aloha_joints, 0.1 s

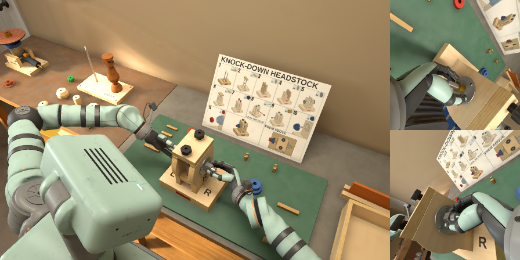R joints 45 55 -53 118 -139 12 -56, 460 -13 147, -12 99 7, 93 13 -34, 20, tips 13 22 104, 20 54 105, 5 56 105. L joints 72 77 -73 110 -58 47 -88, 466 114 147, -6 -100 -2, -18 -1 98, 40, tips 12 -14 104, 20 -65 105, 5 -67 105. Torso joints 240. Base. Camera -18 -257 908, 58 36 -74, 50 -87 -3
[1.261, 1.337, -1.271, 1.924, -1.014, 0.817, -1.531, 0.49, 0.012, -0.014, 0.104, 0.020, -0.065, 0.105, 0.005, -0.067, 0.105, 0.787, 0.963, -0.919, 2.066, -2.433, 0.208, -0.978, 0.25, 0.013, 0.022, 0.104, 0.020, 0.054, 0.105, 0.005, 0.056, 0.105, 0.240, 0.000, 0.000, 0.000]

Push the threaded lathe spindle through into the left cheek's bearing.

[1.259, 1.338, -1.270, 1.925, -1.013, 0.816, -1.533, 0.50, 0.013, -0.013, 0.104, 0.020, -0.067, 0.105, 0.005, -0.066, 0.106, 0.787, 0.958, -0.921, 2.066, -2.436, 0.210, -0.979, 0.06, 0.013, 0.026, 0.103, 0.020, 0.052, 0.104, 0.005, 0.054, 0.104, 0.240, 0.000, 0.000, 0.000]
